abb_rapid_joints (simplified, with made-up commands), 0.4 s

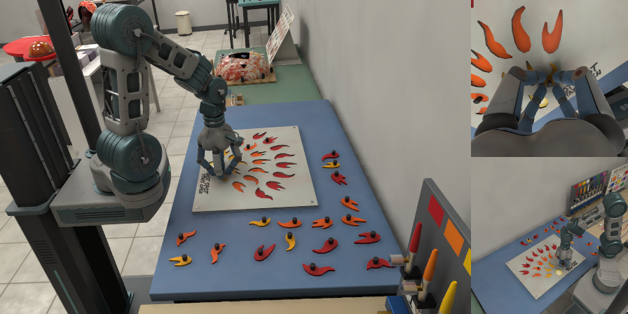R joints 52 -100 5 136 0 40 -132, 340 67 31, 0 0 -100, -100 1 0, 24, tips 0 -22 157, 21 0 157, 0 22 158, -21 0 157. Torso joints 582. Base. Camera 459 -831 642, -7 84 -53, 100 2 -9
MoveAbsJ [51.9,-99.9,4.8,135.9,0.0,39.6,-131.6], v10, fine, tool0;
g_MoveTo 24.4;
Set_thumb [0.0,-21.6,157.2];
Set_index [21.5,0.0,157.2];
Set_middle [0.0,21.8,157.5];
Set_ring [-21.2,0.0,157.2];
Set_torso [581.6];
Set_base [0.0,0.0,0.0];

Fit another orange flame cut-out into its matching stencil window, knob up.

MoveAbsJ [52.5,-99.7,1.2,135.3,0.0,43.8,-131.4], v50, fine, tool0;
g_MoveTo 24.8;
Set_thumb [0.0,-22.5,157.2];
Set_index [21.8,0.0,157.2];
Set_middle [0.0,22.6,157.7];
Set_ring [-22.6,0.0,157.2];
Set_base [-0.1,0.0,0.0];
